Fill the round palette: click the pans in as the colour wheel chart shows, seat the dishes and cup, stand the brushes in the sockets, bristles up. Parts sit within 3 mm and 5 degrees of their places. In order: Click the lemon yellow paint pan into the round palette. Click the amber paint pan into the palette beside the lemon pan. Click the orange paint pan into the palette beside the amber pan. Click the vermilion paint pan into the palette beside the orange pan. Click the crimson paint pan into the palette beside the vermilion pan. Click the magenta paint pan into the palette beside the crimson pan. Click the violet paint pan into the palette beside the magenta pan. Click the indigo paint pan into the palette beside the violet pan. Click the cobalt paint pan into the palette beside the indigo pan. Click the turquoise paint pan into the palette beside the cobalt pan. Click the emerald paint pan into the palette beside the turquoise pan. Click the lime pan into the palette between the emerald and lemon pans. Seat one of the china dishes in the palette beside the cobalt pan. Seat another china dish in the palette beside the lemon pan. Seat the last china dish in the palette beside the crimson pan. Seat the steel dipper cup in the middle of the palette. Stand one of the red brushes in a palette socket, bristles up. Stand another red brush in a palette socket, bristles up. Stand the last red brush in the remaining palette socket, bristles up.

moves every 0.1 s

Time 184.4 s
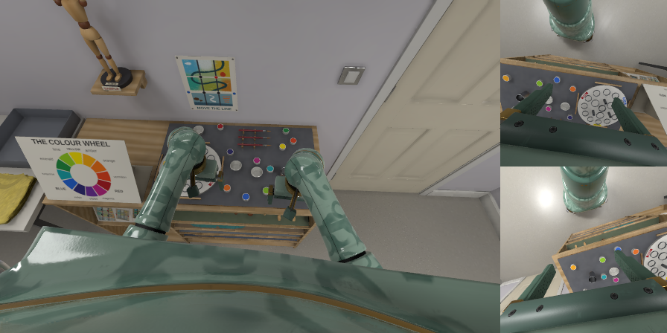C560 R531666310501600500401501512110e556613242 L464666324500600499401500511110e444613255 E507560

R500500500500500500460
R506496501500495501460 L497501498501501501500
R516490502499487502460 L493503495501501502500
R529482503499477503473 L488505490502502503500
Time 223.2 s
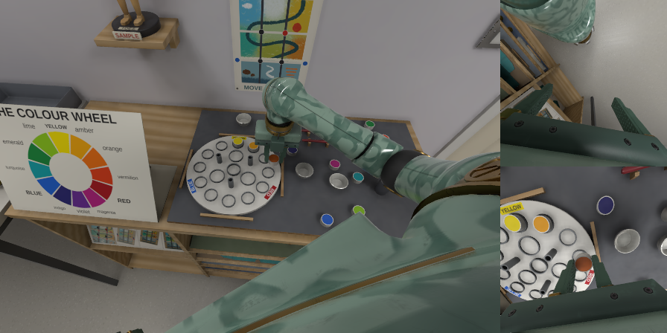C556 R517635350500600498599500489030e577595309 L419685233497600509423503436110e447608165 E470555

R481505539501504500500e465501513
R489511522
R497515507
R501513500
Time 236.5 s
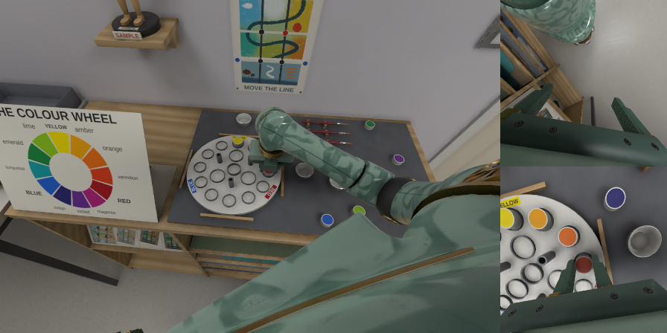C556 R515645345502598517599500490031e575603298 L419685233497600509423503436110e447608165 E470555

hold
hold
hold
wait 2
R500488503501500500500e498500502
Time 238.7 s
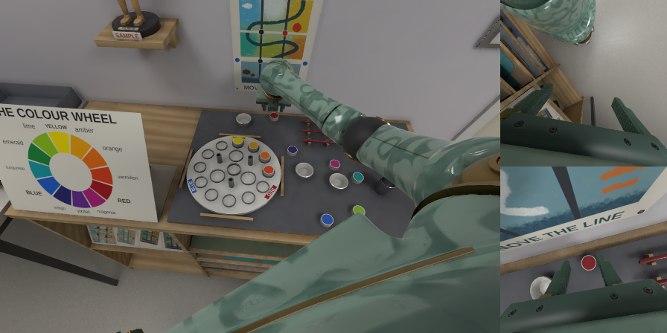C556 R522639408506588546599500486050e557586322 L419685233497600509423503436110e447608165 E470555

hold
hold
hold
hold
R504503500
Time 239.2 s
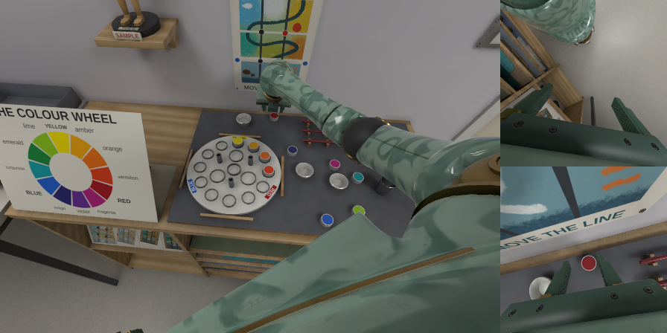C556 R522640408506588546599500487050e558586322 L419685233497600509423504436110e447608165 E470555

R507506500
R505509500
R502510500
R499509500
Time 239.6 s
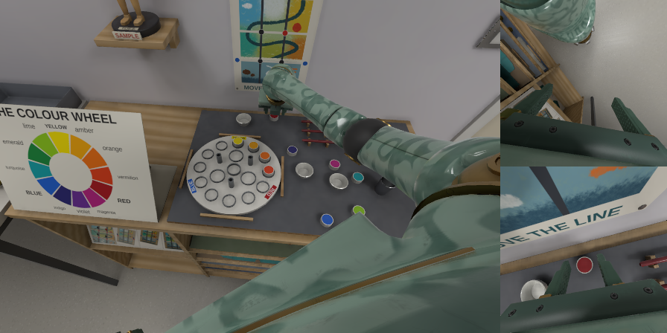C556 R524644408506588546599500487050e558586322 L419685233497600509423503436110e447608165 E470555

R499507499
R500505499
R501504500
R500502500
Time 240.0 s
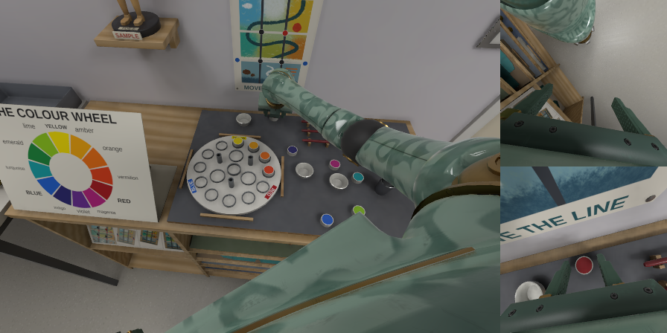C556 R524646408506588546599500487050e557587322 L419685233497600509423503436110e447608165 E470555

hold
R500499499500500500460
R500499500500500500460
R500500500500500500460
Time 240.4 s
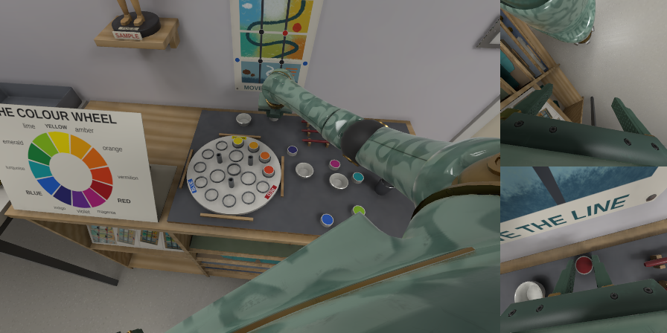C556 R524646408506588546599500487031e557587322 L419685233497600509423504436110e447608165 E470555

R500500500
hold
hold
R500489497
R499479492
